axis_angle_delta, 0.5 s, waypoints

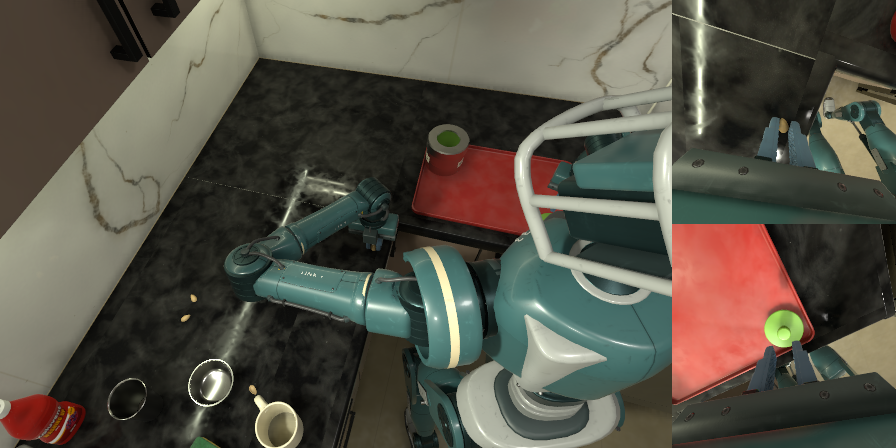R 316 -195 91, 0 0 -100, -65 -76 0, 24. L 345 251 14, 0 -2 -100, -38 -92 2, 15. Base. Camera -166 356 927, 54 -2 -84, -14 -99 -7

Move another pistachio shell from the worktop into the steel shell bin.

right position: 0.1 0.0 0.0; rotation: 0.07 0.99 -0.15 0.2
left position: -0.1 0.0 -0.2; rotation: -0.67 0.20 -0.72 0.1
base: 0.0 0.0 0.0
